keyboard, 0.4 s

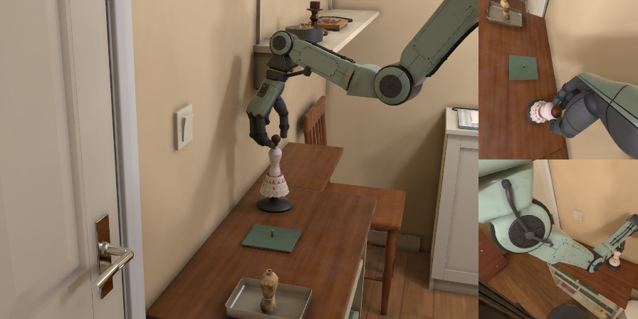R 108 500 1688, 29 94 18, -80 34 -48, 33, tips 19 30 149, 30 82 150, 8 82 150, -14 48 80. Camera 713, 0 32 95, 100 -1 0

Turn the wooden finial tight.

> s1 q32
